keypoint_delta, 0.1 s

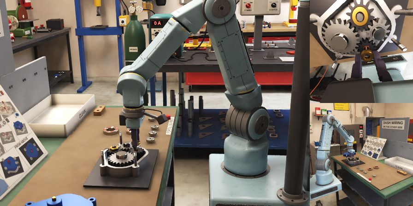R -77 466 1091, -1 100 0, 12 0 99, 25. Base. Camera 563, -1 30 95, 100 3 0

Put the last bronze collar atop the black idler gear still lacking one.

R500502501503500524497500475 B500500500
